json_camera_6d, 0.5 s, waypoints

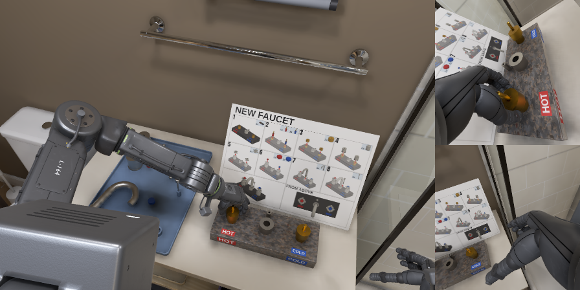R 338 236 641, -53 5 85, 80 -28 52, 81, tips 13 -10 103, 18 89 104, 3 90 105, -11 90 102, -24 88 86. L 44 191 931, -1 69 72, -98 15 -16, 36, tips 13 -14 104, 20 -63 105, 5 -63 105, -8 -33 56, -18 -33 50. Base. Camera 885, 1 -69 -72
{"right": {"position": [0.338, 0.236, 0.641], "rotation": [-0.264, -0.959, -0.105, 0.805, -0.279, 0.524], "gripper": 0.081, "thumb": [0.013, -0.010, 0.103], "index": [0.018, 0.089, 0.104], "middle": [0.003, 0.090, 0.105], "ring": [-0.011, 0.090, 0.102], "little": [-0.024, 0.088, 0.086]}, "left": {"position": [0.044, 0.191, 0.931], "rotation": [0.217, 0.707, -0.673, -0.976, 0.151, -0.156], "gripper": 0.036, "thumb": [0.013, -0.014, 0.104], "index": [0.020, -0.063, 0.105], "middle": [0.005, -0.063, 0.105], "ring": [-0.008, -0.033, 0.056], "little": [-0.018, -0.033, 0.050]}, "base": [0.000, 0.000, 0.000]}

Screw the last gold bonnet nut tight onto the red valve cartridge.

{"right": {"position": [0.338, 0.236, 0.641], "rotation": [-0.265, -0.959, -0.104, 0.805, -0.279, 0.524], "gripper": 0.081, "thumb": [0.013, -0.010, 0.103], "index": [0.018, 0.089, 0.104], "middle": [0.003, 0.090, 0.105], "ring": [-0.011, 0.090, 0.102], "little": [-0.024, 0.088, 0.086]}, "left": {"position": [0.042, 0.189, 0.931], "rotation": [0.092, 0.727, -0.681, -0.996, 0.057, -0.074], "gripper": 0.019, "thumb": [0.014, -0.031, 0.101], "index": [0.019, -0.055, 0.104], "middle": [0.005, -0.053, 0.103], "ring": [-0.008, -0.033, 0.055], "little": [-0.018, -0.033, 0.049]}, "base": [0.000, 0.000, 0.000]}
